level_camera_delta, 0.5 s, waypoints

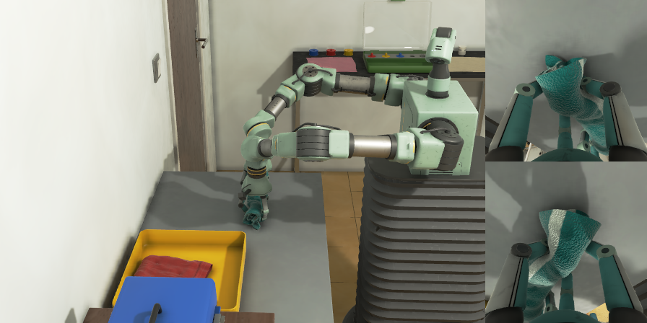R 28 1069 1893, 0 100 0, 100 0 -8, 24, tips 0 -24 148, 15 11 147, -14 11 147. L 21 1069 1746, 0 100 0, -100 0 3, 26, tips 0 24 149, 15 -11 147, -15 -13 147. Base. Camera 1891, -1 45 89, 100 2 0

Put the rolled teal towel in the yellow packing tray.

R499487500500500500485t500506498i500498500m499498500 L498487499499501500485t500493498i500502500m500503499 B500500500
